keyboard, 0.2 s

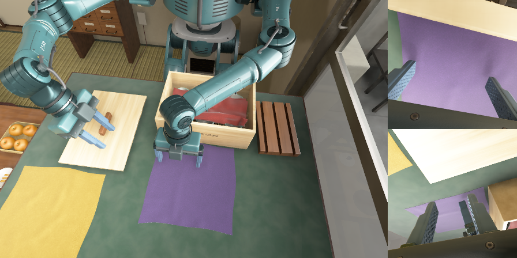R -226 484 271, 43 89 -11, 23 0 97, 45. L -32 575 242, -1 99 -11, 99 0 -14, 104. Base. Camera 1342, 2 85 52, 100 -2 0

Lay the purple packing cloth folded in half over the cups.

R> d10 f5 s5 L> d7 r8 s4 e4 x3
